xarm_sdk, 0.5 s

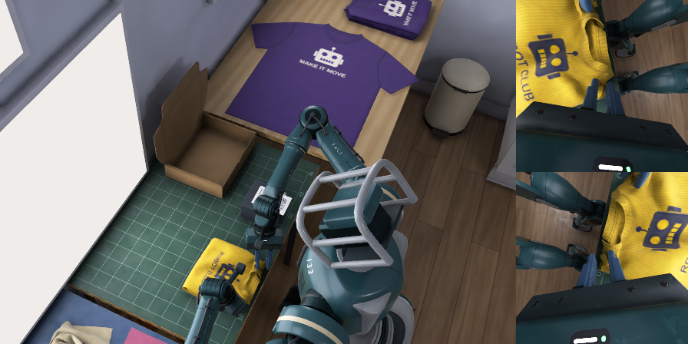R 283 -50 44, -20 37 -91, 89 46 -1, 22. L 296 91 42, -15 -39 -91, -92 38 -1, 15. Base. Camera 12 729 1579, 23 -56 -79, -89 -45 6
right.set_servo_cartesian([282.9, -50.0, 43.5, -179.6, -24.9, 117.0])
right.set_gripper_position(167)
left.set_servo_cartesian([296.1, 90.9, 41.9, -179.4, -24.9, -112.7])
left.set_gripper_position(116)
base.move(0.0, 0.0, 0.0)

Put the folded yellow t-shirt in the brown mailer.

right.set_servo_cartesian([271.6, -55.5, 43.6, -179.6, -24.9, 117.0])
right.set_gripper_position(206)
left.set_servo_cartesian([284.6, 95.2, 41.4, -179.4, -24.9, -112.7])
left.set_gripper_position(208)
base.move(-0.2, 0.0, 0.0)
